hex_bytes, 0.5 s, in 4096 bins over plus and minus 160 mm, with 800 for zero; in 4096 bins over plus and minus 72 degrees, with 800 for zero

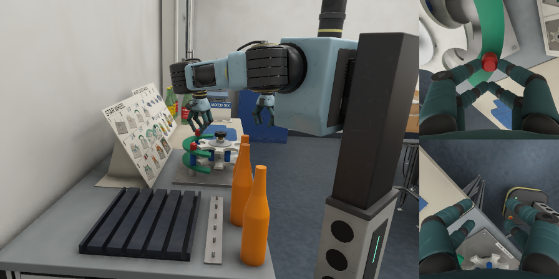R 272 304 1325, 4 100 1, 76 -2 -65, 45, tips 19 -31 131, 19 31 131, -19 31 131, -19 -31 131. L -26 307 1188, 5 100 8, -84 0 54, 17, tips 19 17 130, 19 -16 131, -19 -7 127, -19 4 127. Base. Camera 426, 1 29 96, 100 -4 0

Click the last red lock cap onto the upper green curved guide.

7FF8067FD8008008009768008008008008008008008008008008008008057F882A800800800F9D80082381C8007EC8188007E281980082F828800800800
